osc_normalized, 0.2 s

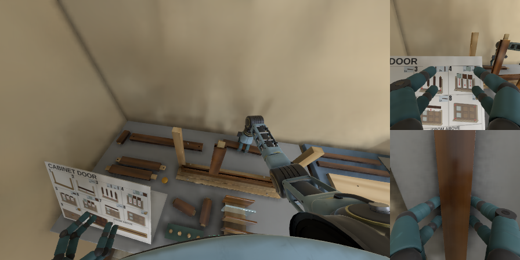R 519 -370 778, 0 0 -100, -90 43 0, 43, tips 19 -29 131, 19 31 131, -19 30 131, -19 -29 131. L 200 248 1020, 89 -44 -8, -44 -90 2, 60, tips 19 38 131, 19 -38 131, -19 -38 131, -19 38 131. Base. Camera 128 -11 1467, 63 -10 -77, -16 -99 0

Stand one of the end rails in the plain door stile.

[0.000, 0.000, 0.000, 0.000, 0.000, 0.000, 0.52, -0.006, -0.014, 0.000, 0.000, -0.017, 0.000, 0.000, 0.016, 0.007, 0.000, -0.010, 0.000, 0.000, 0.000, 0.000, 0.000, 0.000, 0.000, -0.08, 0.000, 0.000, 0.000, 0.000, 0.000, 0.000, 0.000, 0.000, 0.000, 0.000, 0.000, 0.000, 0.000, 0.000, 0.000]
